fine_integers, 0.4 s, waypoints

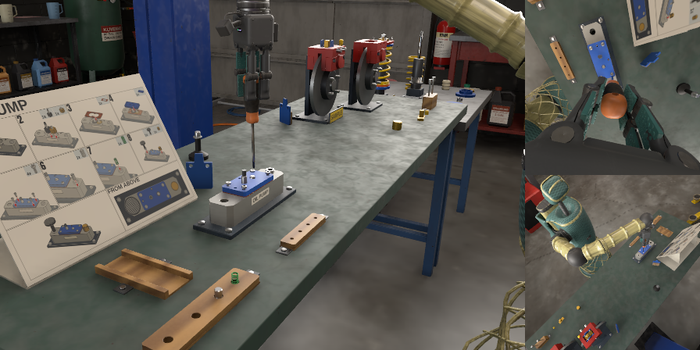R 734 143 248, 1 0 -100, 74 -67 1, 31. Camera 326 1094 453, 35 -87 -36, -93 -38 0
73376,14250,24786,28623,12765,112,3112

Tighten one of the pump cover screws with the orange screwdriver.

73191,14176,24786,20757,23533,44,2291
